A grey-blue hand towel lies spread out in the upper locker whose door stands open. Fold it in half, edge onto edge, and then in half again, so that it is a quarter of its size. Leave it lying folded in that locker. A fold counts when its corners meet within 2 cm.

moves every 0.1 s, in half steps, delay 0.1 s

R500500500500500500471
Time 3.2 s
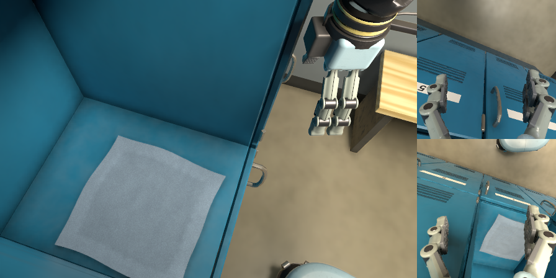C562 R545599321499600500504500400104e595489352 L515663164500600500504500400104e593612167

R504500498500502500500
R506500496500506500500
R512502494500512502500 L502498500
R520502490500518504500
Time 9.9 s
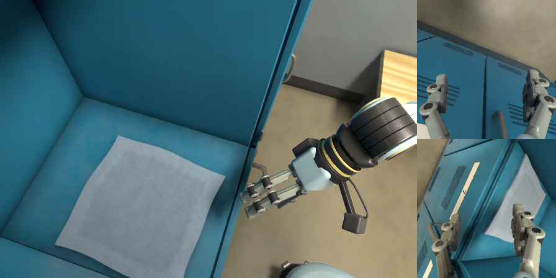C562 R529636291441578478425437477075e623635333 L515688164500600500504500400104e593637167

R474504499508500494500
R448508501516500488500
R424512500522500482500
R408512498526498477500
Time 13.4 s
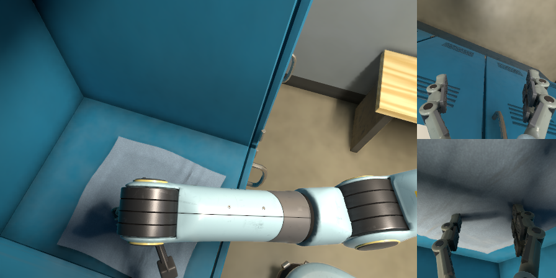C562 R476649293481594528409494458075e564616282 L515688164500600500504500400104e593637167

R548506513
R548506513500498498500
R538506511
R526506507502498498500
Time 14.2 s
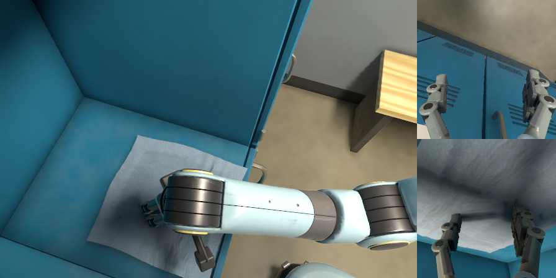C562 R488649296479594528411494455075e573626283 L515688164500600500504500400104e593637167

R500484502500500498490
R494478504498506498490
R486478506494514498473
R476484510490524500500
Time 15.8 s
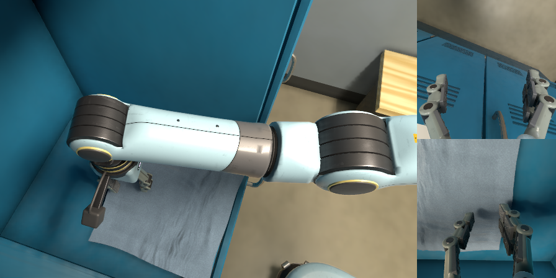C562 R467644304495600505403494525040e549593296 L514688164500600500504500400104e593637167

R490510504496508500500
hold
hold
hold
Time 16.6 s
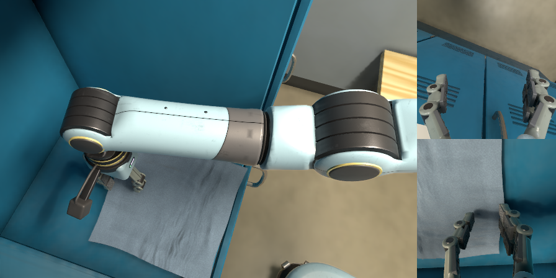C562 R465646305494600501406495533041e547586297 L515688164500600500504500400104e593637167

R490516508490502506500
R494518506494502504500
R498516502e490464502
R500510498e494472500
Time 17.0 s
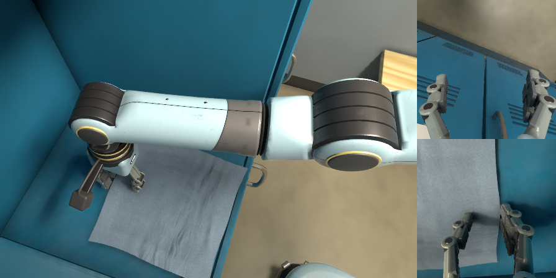C562 R463649307491599495406493534044e546582299 L514688164500600500504500400104e593637167

hold
hold
hold
R500508500500500500490
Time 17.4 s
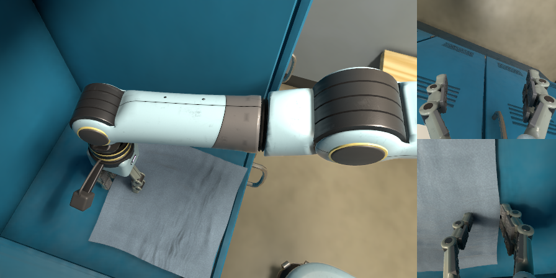C562 R463650306491599495406493533043e545578299 L515688164500600500504500400104e593637167

R500506500500500500490
R500506500500500500490e506516500
R500506500500500500490e504514500
R500506500500500500490
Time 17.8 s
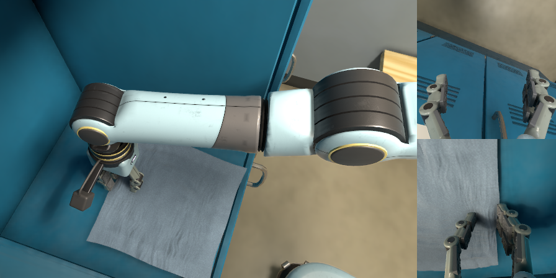C562 R463650306491599495406493534034e546579299 L515688164500600500504500400104e593637167

R500506500500500502490
R500506500500500502490
R498506500500500502491e502508500
R500506500500500500493
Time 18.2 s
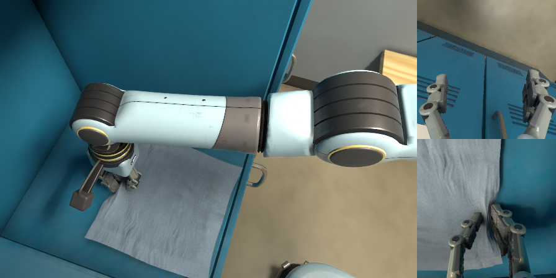C562 R463650306491599494406493534014e546580299 L515688164500600500504500400104e593637167

R502506500500500500495
hold
R500504500
hold
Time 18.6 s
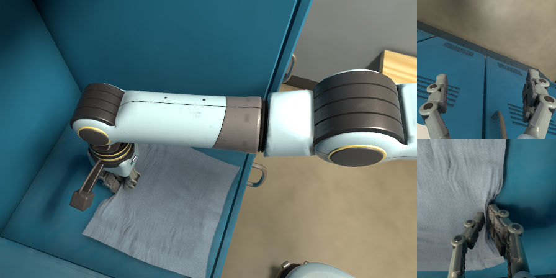C562 R463650306491599494406493534005e546579299 L515688164500600500504500400104e593637167

hold
Re498490498
hold
Re502512500
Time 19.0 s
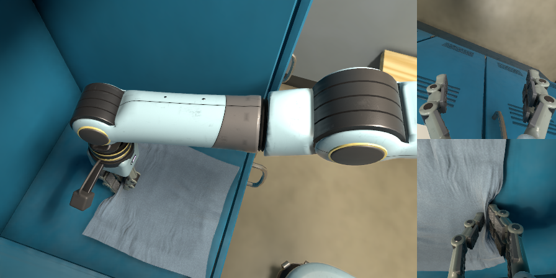C562 R463650306491599494406493534005e545578299 L515688164500600500504500400104e593637167

hold
Re504518500
hold
hold
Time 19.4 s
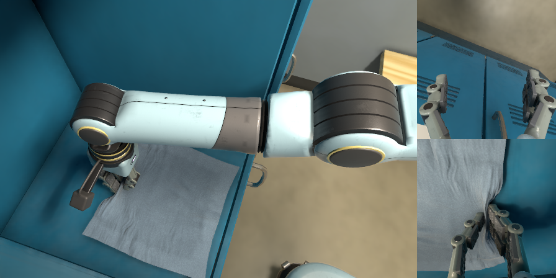C562 R463650306491599494406493534005e546580299 L515688164500600500504500400104e593637167

R496504502502500504500
R490504504506500508500
R482502508510500516500
R474502509514500522500
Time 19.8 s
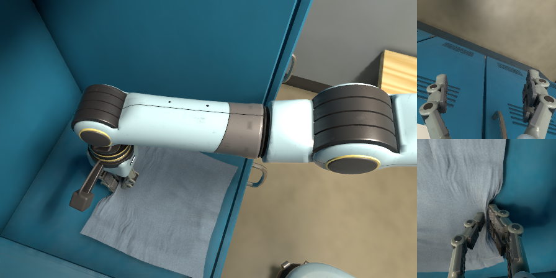C562 R461650307487599497406489534005e547585299 L515688164500600500504500400104e593637167

R468502511515502526500
R464500511517502530500
R466498511517502530500
R470500509515502526500
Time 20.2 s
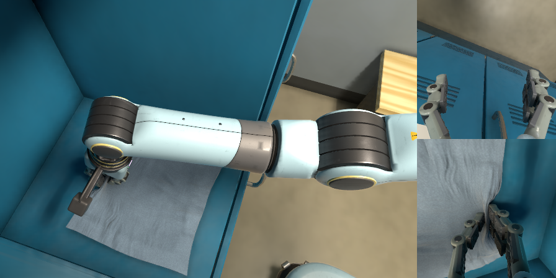C562 R455649309468595508411467532005e551597298 L515688164500600500504500400104e593637167

R478500508512500520500
R486500506508500514500
hold
hold
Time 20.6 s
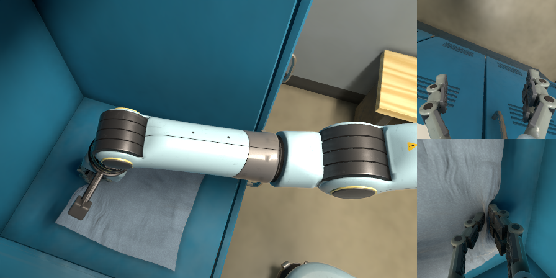C562 R450648310457589514416455530005e554603297 L515688164500600500504500400104e593637167

hold
hold
R508494498502500502500
R516486494504500504500
R526476491504500510500
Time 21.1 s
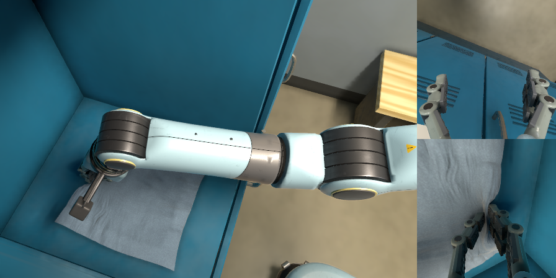C562 R451647310456589515416454529005e555604297 L514688164500600500504500400104e593637167

R534470489506498514500
R532476489508498522500
R526482491509500528500
R524486492511502532500
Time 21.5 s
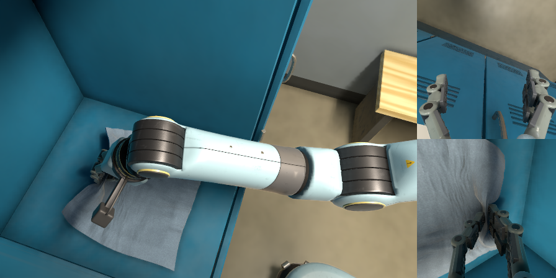C562 R458642308445581518423442526005e564617296 L515688164500600500504500400104e593637167

R524486492511502534500
R526488493511500534500
R528488491511500532500
R540490487511500532500
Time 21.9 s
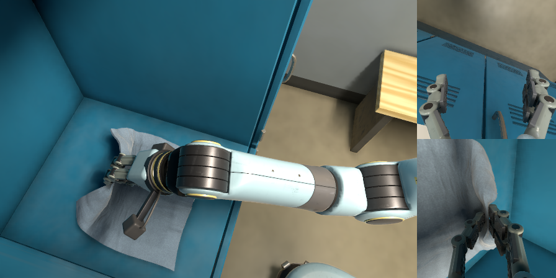C562 R463639306428564524439424521005e577630294 L515688164500600500504500400104e593637167

R552492483511502534500
R560496479511502532500
R562500479511500530500
R564504479509500528500
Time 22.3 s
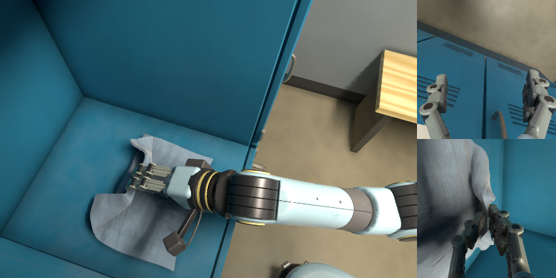C562 R475637302415544529458410515005e595640289 L515688164500600500504500400104e593637167

R564504477510500524500
R562502479508502520500
R556502481506502516500
R542500485504500510500
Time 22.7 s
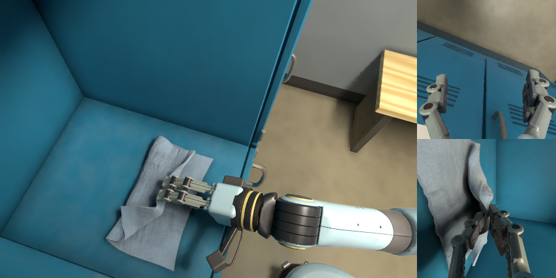C562 R488638297409529531473404510005e614646281 L515688164500600500504500400104e593637167

R528500489502500506500
R514500494
R506500498500500502500
hold
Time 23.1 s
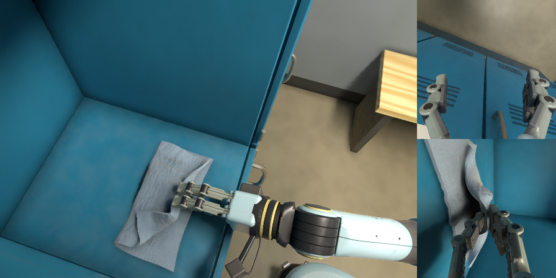C562 R493638295408525531477403508005e622646277 L515688164500600500504500400104e593637167

hold
hold
R500506500
R502512500
R504520500
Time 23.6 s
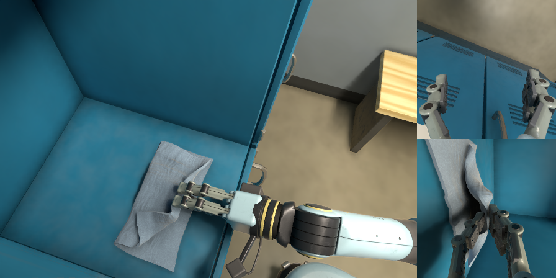C562 R493639295408525531477403508005e623646277 L515688164500600500504500400104e593637167

R504522498
R502520498
R502516500
hold
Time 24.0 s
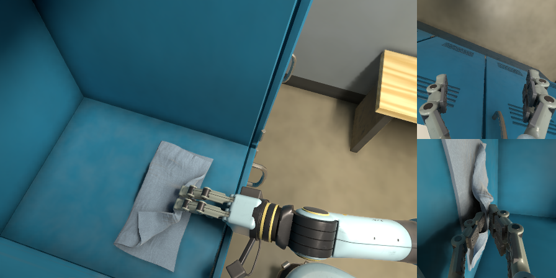C562 R494643295408525531477403508005e624646277 L515688164500600500504500400104e593637167

R502502500
hold
hold
R500498500500500500520
R500496500
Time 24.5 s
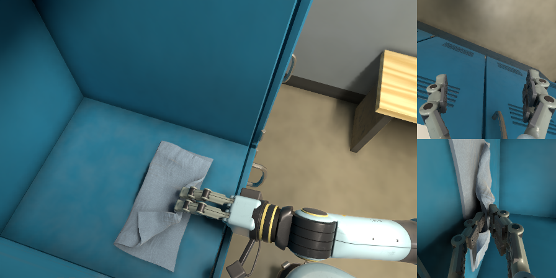C562 R494644295408525531477403508005e625646278 L515688164500600500504500400104e593637167

R500494500
R500494500
hold
hold
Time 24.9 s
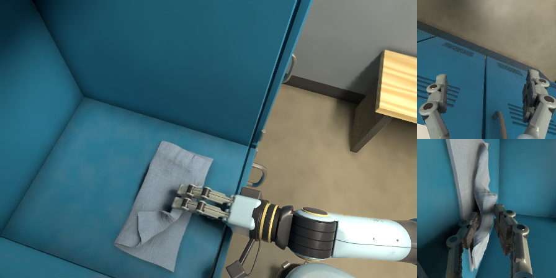C562 R494644295408525531477403508025e624646277 L515688164500600500504500400104e593637167

R502498500
hold
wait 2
R500500500500500498500
R500500500498500492500
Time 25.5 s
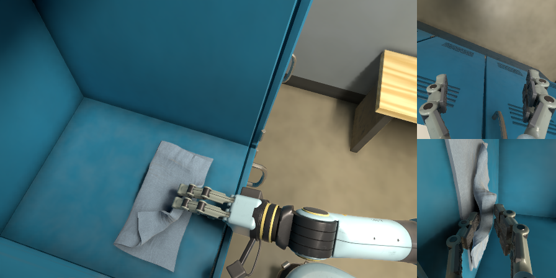C562 R494643295408525531477403508025e625646277 L515688164500600500504500400104e593637167

R502498498494500484500
R506498498492500478500
R510498494490500476500
R518500492490500476500
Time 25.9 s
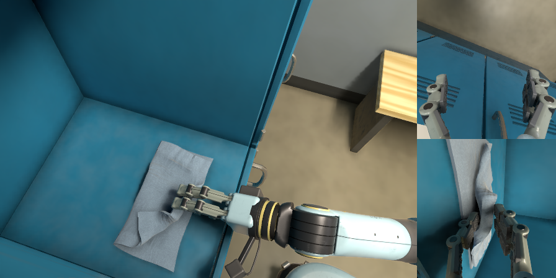C562 R494643295411535530467406512025e622646277 L515688164500600500504500400104e593637167

R526496491
R524496492
R514498494
hold
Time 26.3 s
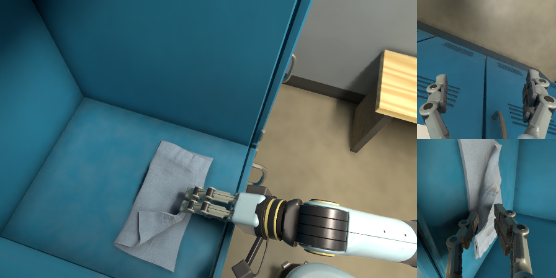C562 R499643294416545529457411515025e622646275 L515688164500600500504500400104e593637167

hold
hold
hold
R506498504500494500487
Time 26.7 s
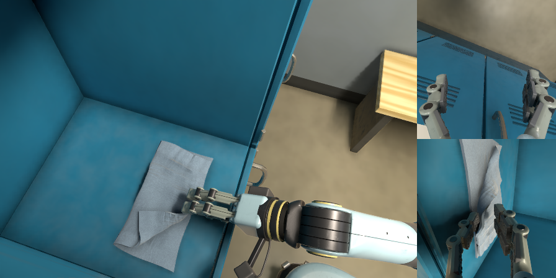C562 R499643293416545529457411515025e622646274 L515688164500600500504500400104e593637167

R510494508500490498500
R518486512498482492500
R518476516498478486500
R508464518502476478500
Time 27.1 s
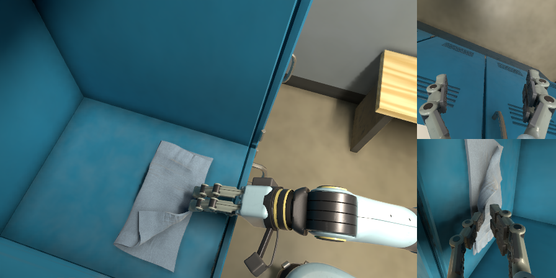C562 R502641295415549521453413512012e623647281 L515688164500600500504500400104e593637167

R494458518507478472500
R486468512511474474500
R486482506510470480500
R488492504510466486500
